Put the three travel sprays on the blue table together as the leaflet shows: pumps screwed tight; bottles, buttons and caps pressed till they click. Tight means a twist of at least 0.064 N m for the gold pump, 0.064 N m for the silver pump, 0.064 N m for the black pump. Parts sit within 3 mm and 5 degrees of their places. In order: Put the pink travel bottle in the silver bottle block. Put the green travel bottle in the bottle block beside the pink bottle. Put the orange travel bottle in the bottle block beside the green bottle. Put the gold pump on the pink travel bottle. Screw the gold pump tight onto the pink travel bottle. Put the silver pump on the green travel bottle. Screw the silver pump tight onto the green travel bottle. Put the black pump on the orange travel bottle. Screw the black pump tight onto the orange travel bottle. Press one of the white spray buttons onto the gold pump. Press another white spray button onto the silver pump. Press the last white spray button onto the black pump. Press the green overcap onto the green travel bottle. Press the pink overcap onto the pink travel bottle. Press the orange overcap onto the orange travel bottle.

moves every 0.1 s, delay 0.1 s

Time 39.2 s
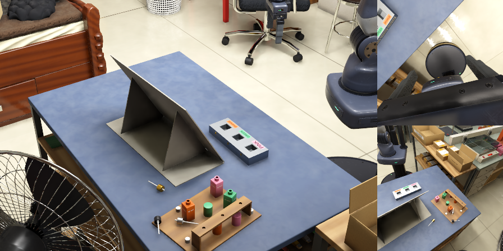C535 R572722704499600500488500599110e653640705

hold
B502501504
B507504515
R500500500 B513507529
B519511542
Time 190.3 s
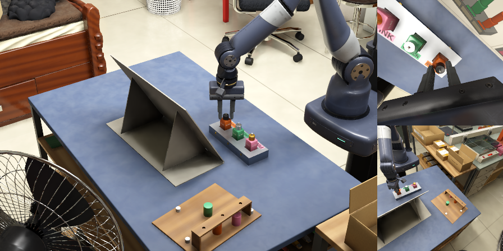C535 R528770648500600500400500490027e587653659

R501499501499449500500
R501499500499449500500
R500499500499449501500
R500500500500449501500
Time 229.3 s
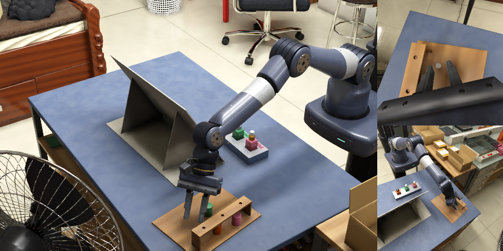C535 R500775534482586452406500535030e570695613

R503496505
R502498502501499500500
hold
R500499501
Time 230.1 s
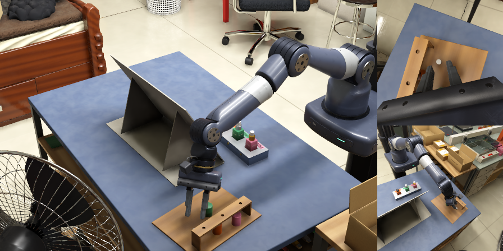C535 R500775535487587453403500526030e570695614

R500506496497487500500
R500510494497488500500
R501513491498491500500
R500515490499495500500
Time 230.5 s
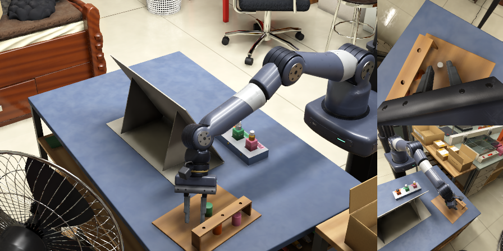C535 R500779533496585448400500508030e566702614

R500513491
R501508495
hold
R500499501
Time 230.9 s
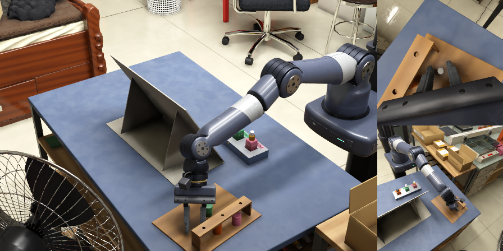C535 R500783529498585447400501506030e565711612

R500499501499500500470
R500499501
hold
hold
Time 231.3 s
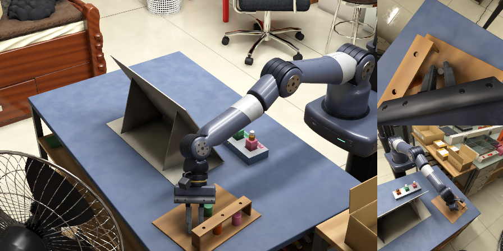C535 R500783529498585447400501506014e565711612

hold
hold
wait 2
R501482502
R501465505
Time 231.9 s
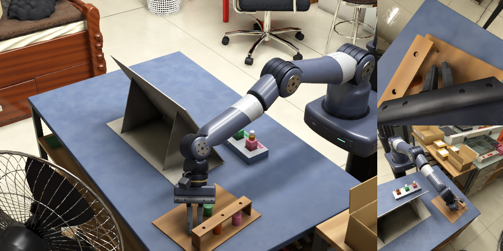C535 R500783529498585447400501506012e565711612

R503454513
R506452521500499500500
R509452528
R513457533501499500500
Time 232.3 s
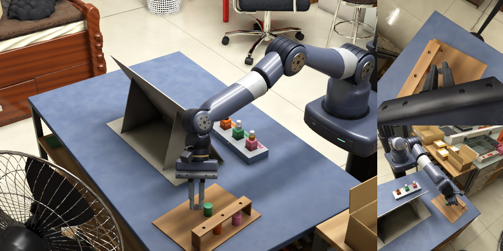C535 R502763536497584446400500505012e568696616

R520465537501498500500
R526475540
R529486543500499499500
R531495545
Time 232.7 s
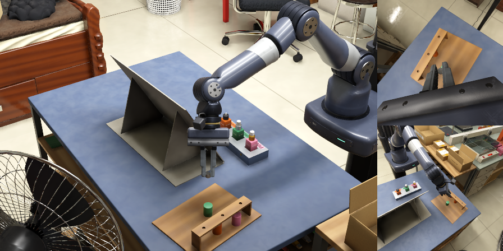C535 R511750552498585447400500503012e576673627

R530499546500498500500
R528499548
R524499550501499499500
R521499552501499499500
